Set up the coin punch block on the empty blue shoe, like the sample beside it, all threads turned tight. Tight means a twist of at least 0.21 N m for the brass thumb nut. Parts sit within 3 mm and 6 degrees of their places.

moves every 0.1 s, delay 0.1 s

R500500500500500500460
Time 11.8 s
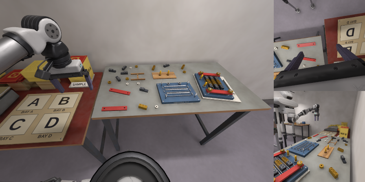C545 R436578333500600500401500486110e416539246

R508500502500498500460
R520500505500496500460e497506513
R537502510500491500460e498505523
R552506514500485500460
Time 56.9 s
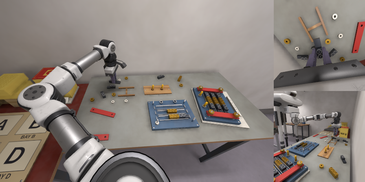C545 R466612387500600500486500401019e428560303

R563500471499496500500e508499510
R562500471499496499500e510499512
R562500471500496499500
R562500471500496499500
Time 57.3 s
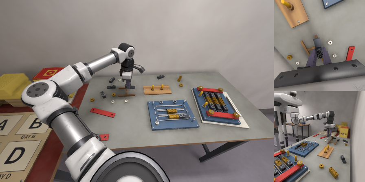C545 R495612373500600500492500400019e433559308

R563500471500496500500
R562500471499496500500
R561499471500496500500
R561499471500496499500
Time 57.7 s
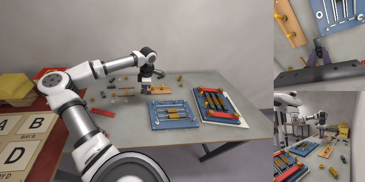C545 R517612363499600500497500400019e440556314

R561500471500497499500
R561500471500497499500
R561500471500497500500
R560499472500497500500
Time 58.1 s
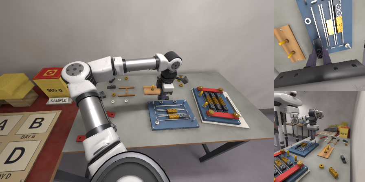C545 R542612351500600501502501400019e454553324

R556501474
R541508481500498499500
R524515488
R509512495
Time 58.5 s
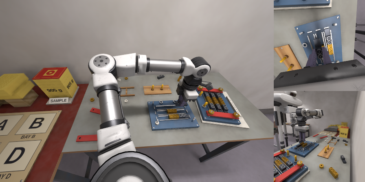C545 R565615340500600501506501400019e474552333

R503504499
hold
hold
hold
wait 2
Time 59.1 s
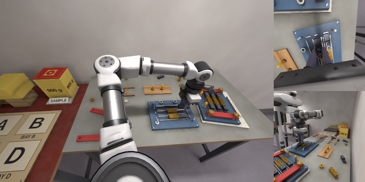C545 R566617340500600501506501400019e475552333

R501508500
R501515500499500499500
R501517500
R500513500
R499512500
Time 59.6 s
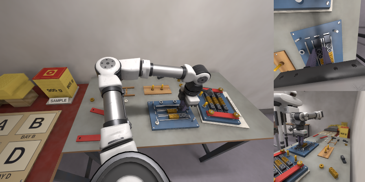C545 R567622340501600500506500400019e475555334

R498512500
R499512500
R500511500
R500507500
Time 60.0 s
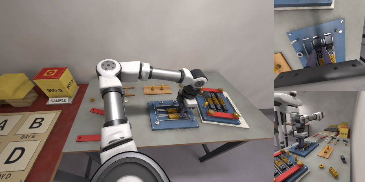C545 R566627340501600500506500400019e475558334

R500502500
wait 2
R500500500500500500510
R500500500500500500508
hold
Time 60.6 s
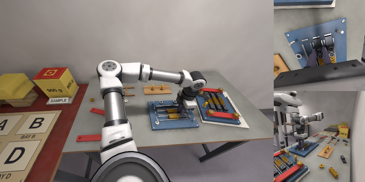C545 R566629340501600500506500400019e475558335

hold
hold
hold
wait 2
R500489500e499497499
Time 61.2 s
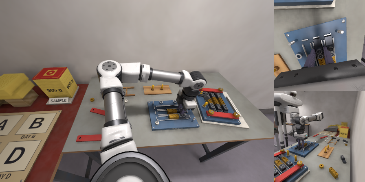C545 R566629340501600500506500400027e475558335

R498477501500500500507e497491497
R487467507e487487493
R473467514e475488489
R458478522
